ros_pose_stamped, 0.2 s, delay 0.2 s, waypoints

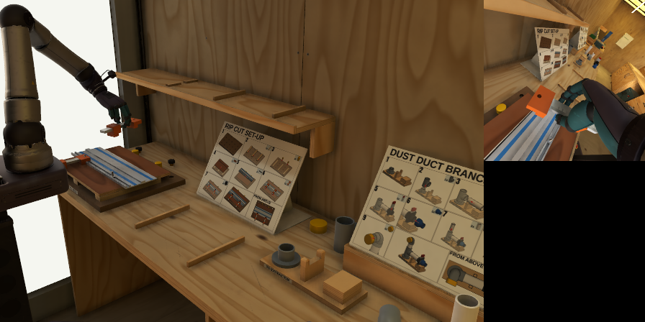R 452 115 265, 15 -9 -98, 23 -97 13, 21, tips 15 28 124, 24 63 125, 6 64 125, -10 42 56, -22 42 51. Base. Camera -380 -1495 811, 62 69 -37, 74 -67 -1
pose: {position: {x: 0.4522, y: 0.1152, z: 0.2650}, orientation: {x: 0.989, y: 0.120, z: 0.070, w: 0.055}}
gripper: {position: 0.0209}
thumb: {thumb_x: 0.0152, thumb_y: 0.0277, thumb_z: 0.1243}
index: {index_x: 0.0237, index_y: 0.0634, index_z: 0.1255}
middle: {middle_x: 0.0062, middle_y: 0.0636, middle_z: 0.1251}
ring: {ring_x: -0.0104, ring_y: 0.0422, ring_z: 0.0562}
little: {little_x: -0.0218, little_y: 0.0420, little_z: 0.0510}
base: {forward: 0.0000, left: 0.0000, turn_left: 0.000}

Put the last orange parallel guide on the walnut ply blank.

pose: {position: {x: 0.3741, y: 0.1190, z: 0.1795}, orientation: {x: 0.996, y: 0.033, z: 0.060, w: 0.062}}
gripper: {position: 0.0061}
thumb: {thumb_x: 0.0173, thumb_y: 0.0475, thumb_z: 0.1185}
index: {index_x: 0.0227, index_y: 0.0536, index_z: 0.1224}
middle: {middle_x: 0.0054, middle_y: 0.0549, middle_z: 0.1220}
ring: {ring_x: -0.0100, ring_y: 0.0417, ring_z: 0.0569}
little: {little_x: -0.0210, little_y: 0.0410, little_z: 0.0516}
base: {forward: -0.0003, left: 0.0001, turn_left: 0.000}
